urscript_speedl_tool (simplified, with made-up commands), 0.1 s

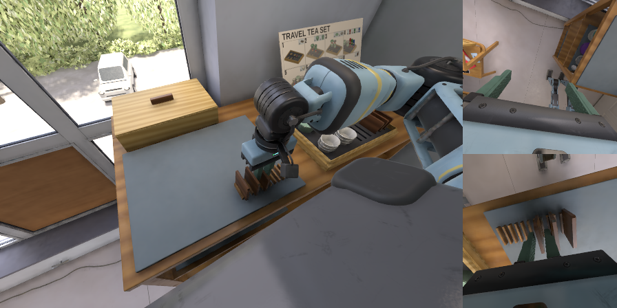R 82 375 241, 0 100 0, -89 0 -45, 19. L -487 148 7, 0 100 0, 87 0 50, 110. Base. Head -30 51. Camera 440, 0 78 63, 100 0 0

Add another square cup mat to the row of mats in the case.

right: speedl(in_tool([0.000, 0.000, 0.000, 0.00, 0.00, 0.00]), a=5)
right: rq_move(210)
left: speedl(in_tool([0.000, 0.000, 0.000, 0.00, 0.00, 0.00]), a=5)
left: rq_move(0)
set_base([0.000, 0.000, 0.00])
set_head([0.00, 0.00])
